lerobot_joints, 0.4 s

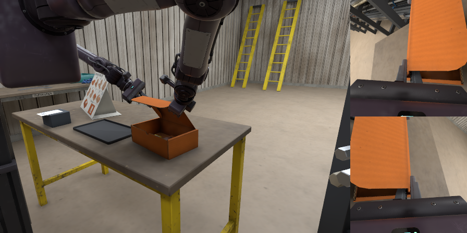R joints 93 72 -126 121 -9 -2 -159, 473 -137 967, 46 64 -62, 80 1 61, 7. L joints 85 60 -118 121 -8 -14 -153, 472 57 968, 47 -64 -61, -79 0 -61, 7. Torso joints 793. Base. Camera -81 -719 1181, 65 71 -28, 74 -68 -2
{"right_j1.pos": 92.7, "right_j2.pos": 72.0, "right_j3.pos": -126.3, "right_j4.pos": 120.8, "right_j5.pos": -8.8, "right_j6.pos": -2.3, "right_j7.pos": -159.0, "right_grip.pos": 6, "left_j1.pos": 84.6, "left_j2.pos": 59.8, "left_j3.pos": -117.8, "left_j4.pos": 121.3, "left_j5.pos": -8.1, "left_j6.pos": -14.2, "left_j7.pos": -153.3, "left_grip.pos": 6, "t1.pos": 793.2, "forward.pos": 0.0, "left.pos": 0.0, "turn_left.pos": 0.0}

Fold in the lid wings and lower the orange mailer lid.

{"right_j1.pos": 90.8, "right_j2.pos": 73.1, "right_j3.pos": -127.3, "right_j4.pos": 121.6, "right_j5.pos": -4.7, "right_j6.pos": -2.9, "right_j7.pos": -162.6, "right_grip.pos": 0, "left_j1.pos": 82.6, "left_j2.pos": 60.8, "left_j3.pos": -119.0, "left_j4.pos": 122.4, "left_j5.pos": -3.3, "left_j6.pos": -16.0, "left_j7.pos": -157.6, "left_grip.pos": 1, "t1.pos": 793.3, "forward.pos": 0.0, "left.pos": 0.0, "turn_left.pos": 0.0}
